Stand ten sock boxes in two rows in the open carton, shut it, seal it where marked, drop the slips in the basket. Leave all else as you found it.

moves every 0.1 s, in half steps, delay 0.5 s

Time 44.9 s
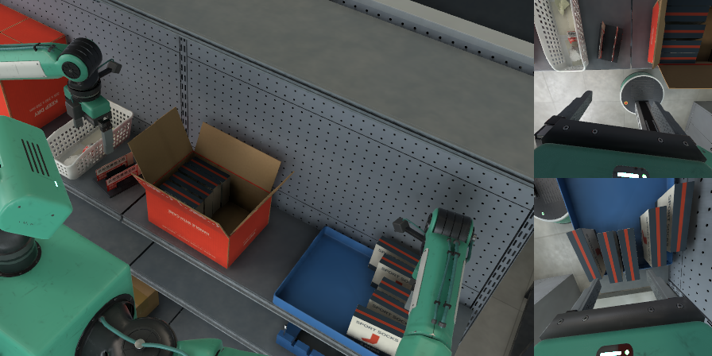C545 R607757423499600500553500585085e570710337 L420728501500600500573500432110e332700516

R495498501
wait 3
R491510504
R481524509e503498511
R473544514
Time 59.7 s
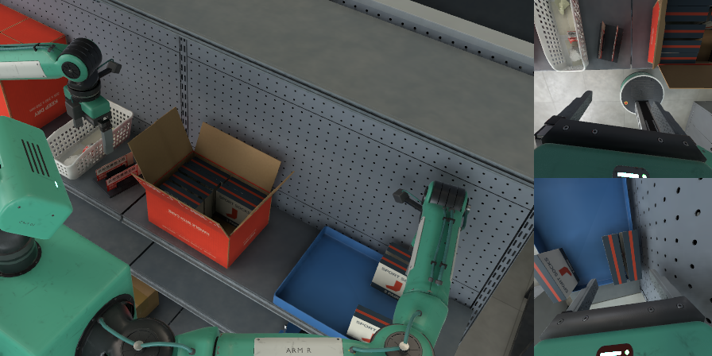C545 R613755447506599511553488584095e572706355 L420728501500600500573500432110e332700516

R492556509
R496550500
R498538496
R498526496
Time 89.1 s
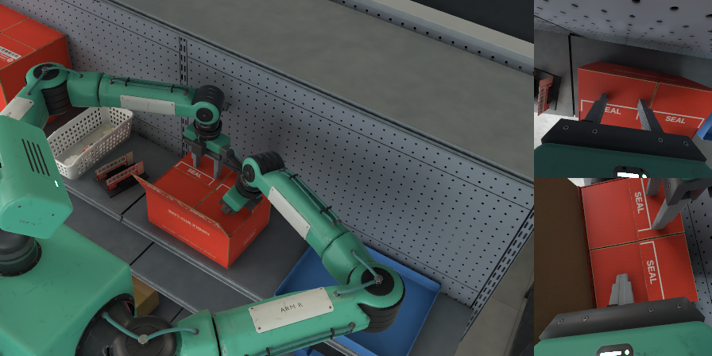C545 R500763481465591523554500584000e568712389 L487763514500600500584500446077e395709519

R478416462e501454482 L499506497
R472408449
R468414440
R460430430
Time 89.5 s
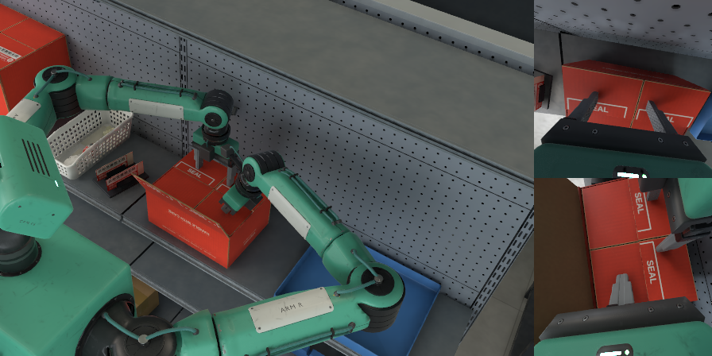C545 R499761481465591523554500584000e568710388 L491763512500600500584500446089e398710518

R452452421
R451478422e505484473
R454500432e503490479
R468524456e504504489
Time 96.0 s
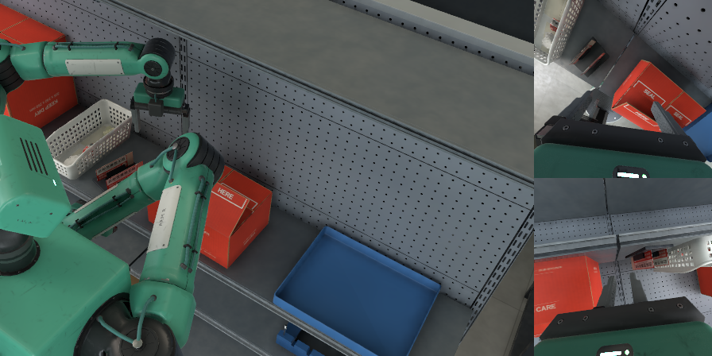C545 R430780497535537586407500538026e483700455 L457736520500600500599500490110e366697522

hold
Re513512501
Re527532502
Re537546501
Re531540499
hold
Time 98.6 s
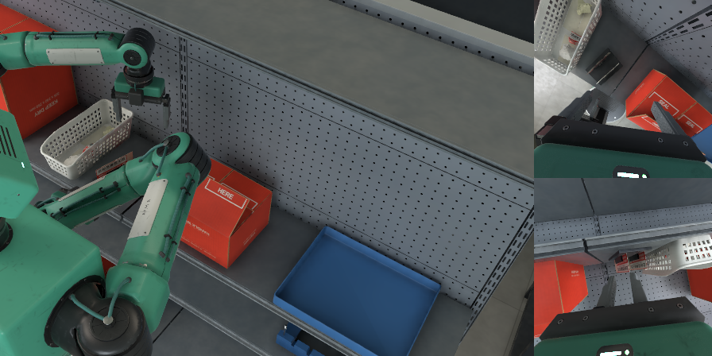C545 R417780506535537586407500538026e474708465 L443736528500600500599500490110e351697531

hold
R504504509e517520498
R509512519e527540497
R520520530500502500500e530540497
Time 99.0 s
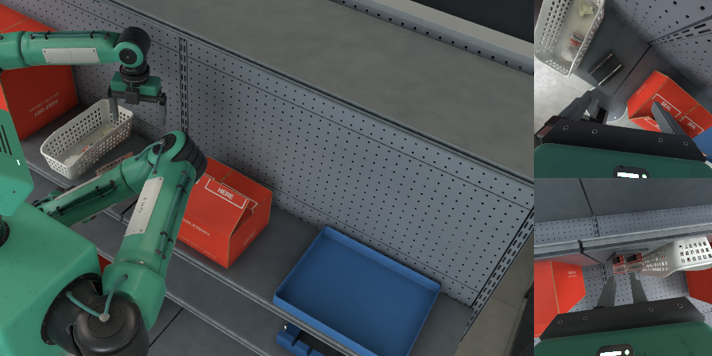C545 R416780507535537586407500538026e474708465 L442736529500600500599500490110e351697531

R523524536e525538496
R520522537e526542495 Le502504501
R516518532e522536494
R512510523e519524495
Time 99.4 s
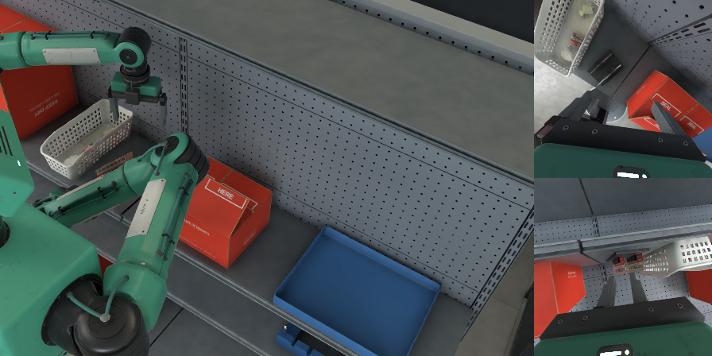C545 R417781510535538586407500538026e476712465 L442736529500600500599500490110e351698531

R508506514e512522495
R505502507
hold
hold
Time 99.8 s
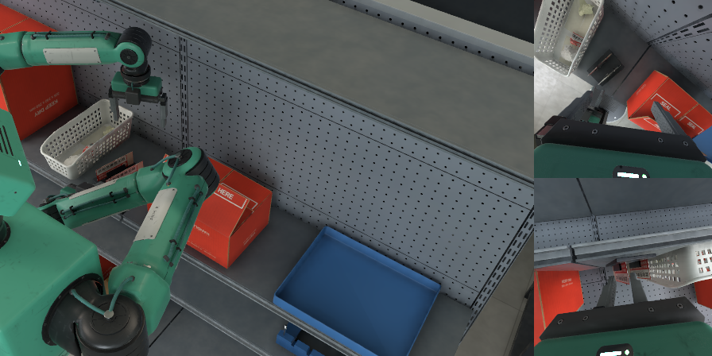C545 R421786517536538585408501539026e481720464 L442737529500600500599500490110e351698531

R499498497500502500474
hold
hold
hold
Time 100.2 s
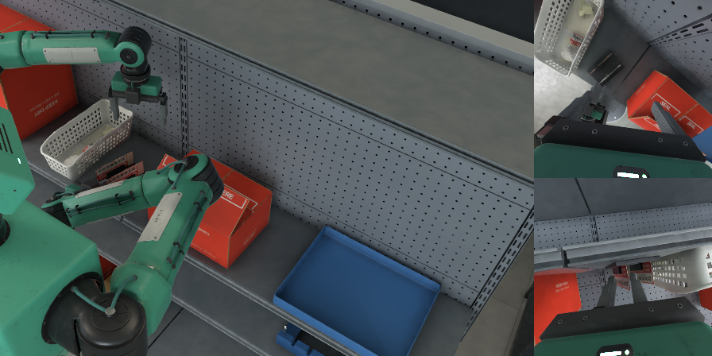C545 R422787519536538585408500539026e483722463 L442737529500600500599500490110e351697531

hold
hold
R504496498
R502490497
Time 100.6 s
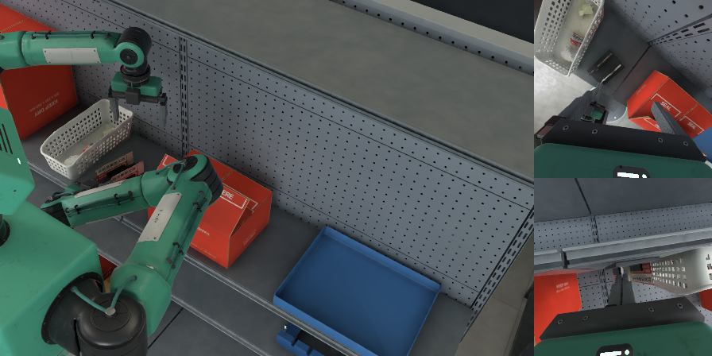C545 R421787519537538585408500539000e483722463 L442737529500600500599500490110e351697531

R502482497
R502468492502498501500
R501454487502496501500
R502442473500490500500
R501434463500486500500
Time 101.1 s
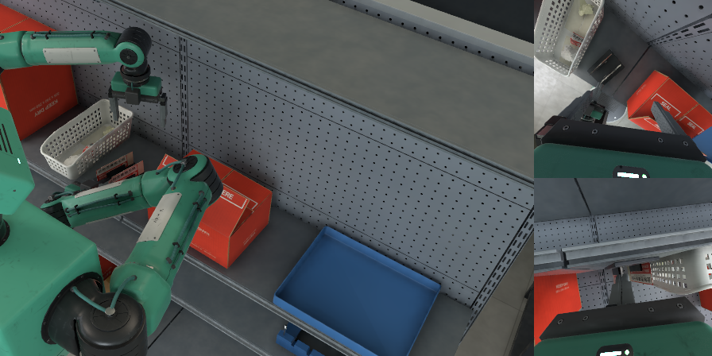C545 R421787519536538585408500539000e483722463 L442737529500600500599500490110e351697531

R509428457500482500500
R520424454501478498500
R535418453501474498500
R541422457500476500500
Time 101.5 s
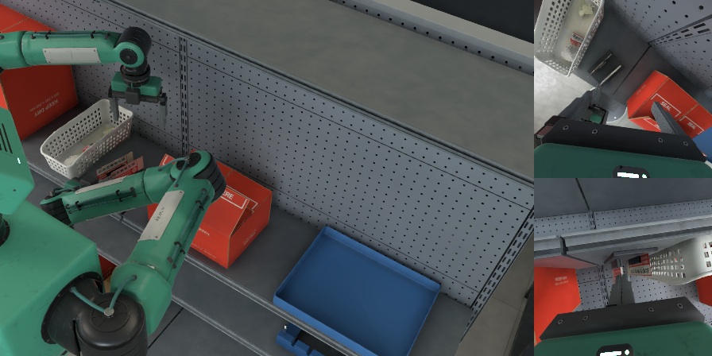C545 R421780518534537586407500537000e486716462 L442737529500600500599500490110e351697531

R539428465500482500500
R529440475500486500500
R513458486502492501500
R504474493
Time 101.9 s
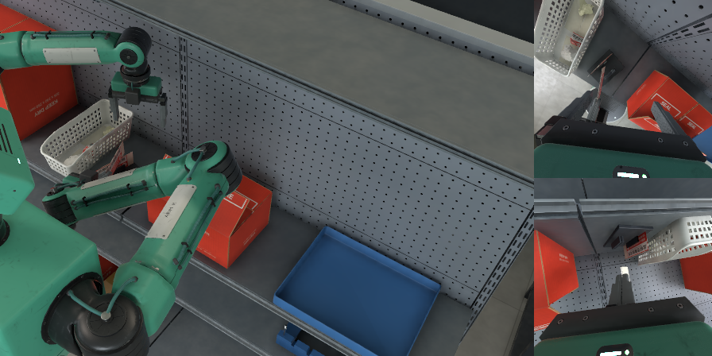C545 R424765509522538590403500523000e499703457 L442737529500600500599500490110e351697531

hold
hold
hold
hold
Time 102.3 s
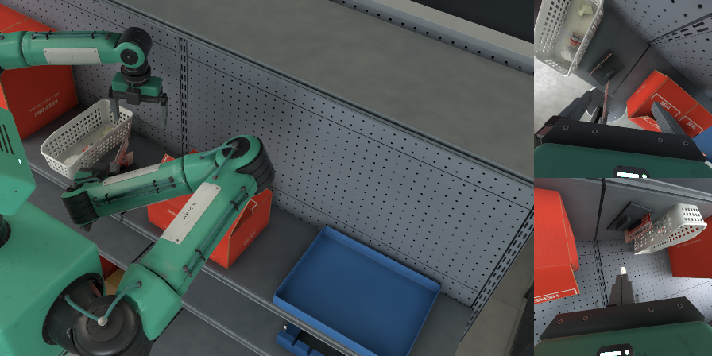C545 R431751503510538592401500511000e511693448 L442736529500600500599500490110e351697531

hold
hold
hold
hold
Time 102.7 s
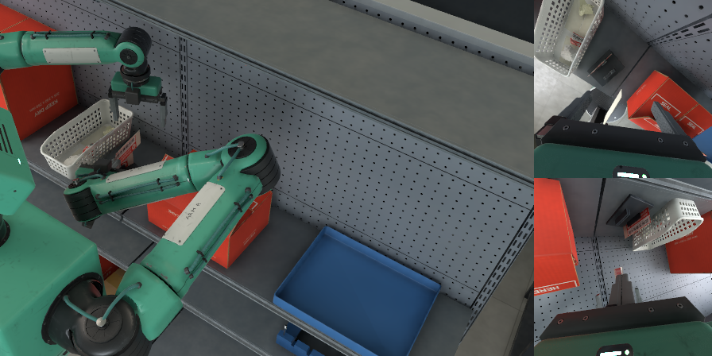C545 R431750503510537592401500510000e511692448 L442737529500600500599500490110e351697531

hold
hold
hold
hold
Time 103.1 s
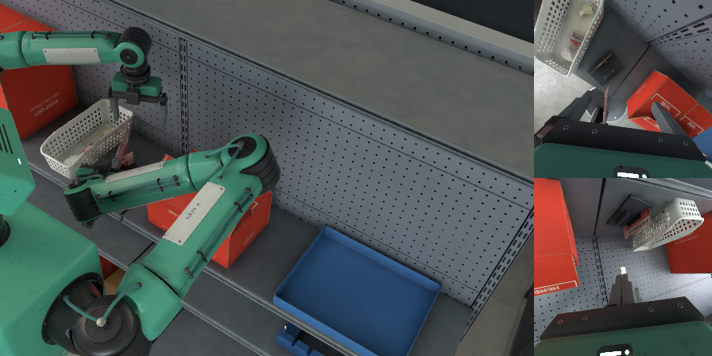C545 R431750503510537592401500511000e511692448 L442737529500600500599500490110e351697531

hold
hold
hold
hold
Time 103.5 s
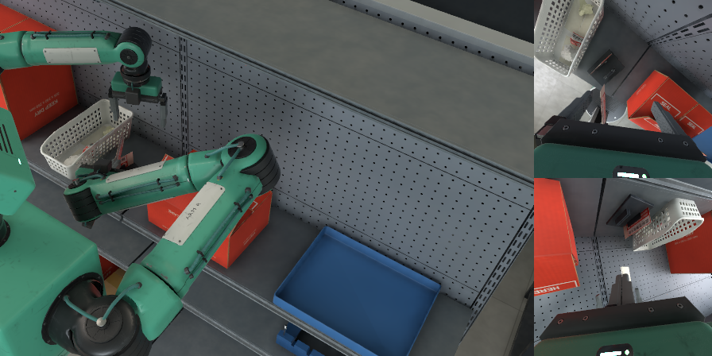C545 R431750503510537592401500511000e511692448 L442737529500600500599500490110e351697531

hold
hold
hold
hold
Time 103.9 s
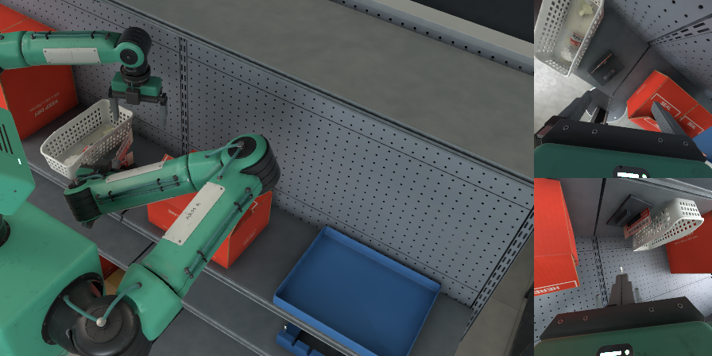C545 R431750503510537592401500511000e511692448 L442736529500600500599500490110e351697531

hold
hold
hold
L493502496
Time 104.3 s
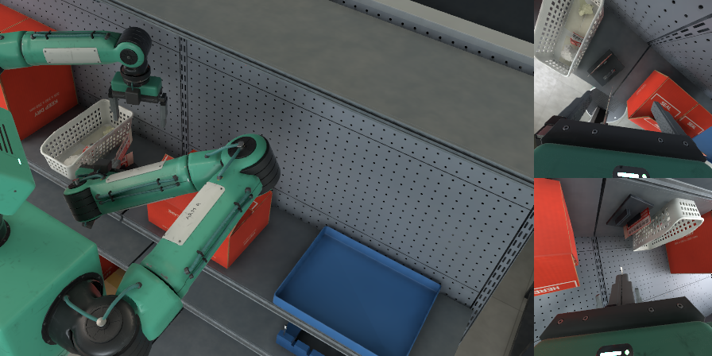C545 R431750503510537592401500511000e511692448 L442737529500600500599500490110e351697531

L481506496500500500495
L469512498
L462518498500500500480
L467530497
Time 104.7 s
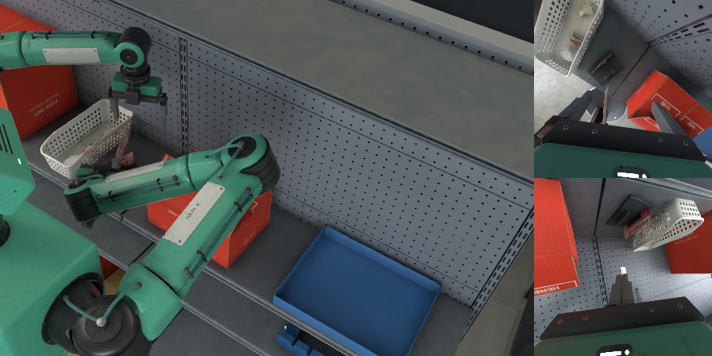C545 R431750503510537592401500511000e511692448 L442737529500600500599500490110e351697531

L479538497500500500482
L490542497
L499538497500500500464
L502530497
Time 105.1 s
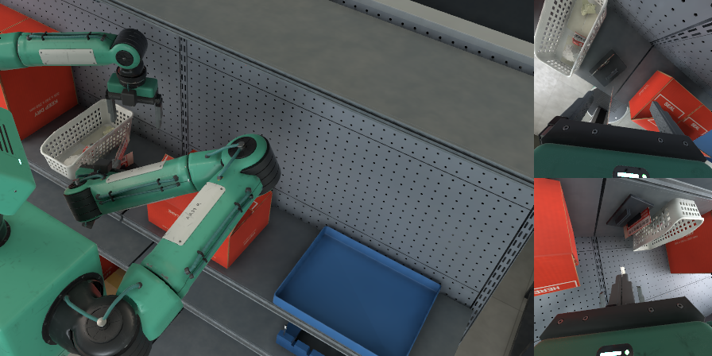C545 R431750503510537592401500511000e511692448 L436739529500600500599500490090e345699531

L500518496
L500506496
hold
hold
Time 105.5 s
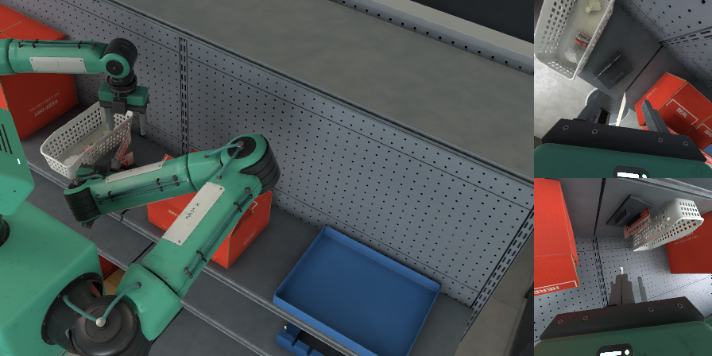C545 R431750503510537592401500511000e511692448 L433747529500600500599500490062e342704532

L501498498502500501465
hold
hold
hold
